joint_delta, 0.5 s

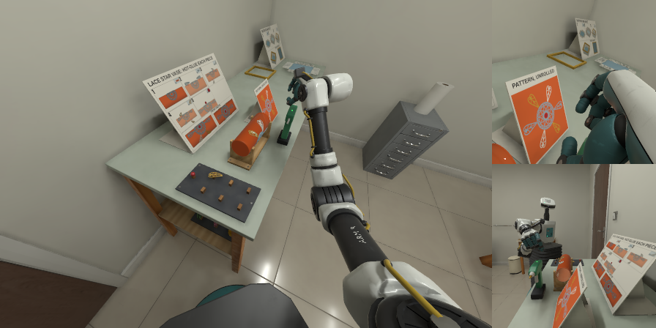R joints 57 30 90 24 -70 30, 705 -423 212, 54 20 -82, 80 -43 42, 18, tips 17 24 107, 17 71 108, 6 43 74, -10 40 66, -21 39 60. Torso joints 193. Base. Camera 166 -34 502, 62 -27 -74, -34 -94 6

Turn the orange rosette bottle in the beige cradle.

R500500500500500500578t499465517i504531517m498556551r497562556l492559546 B500500500
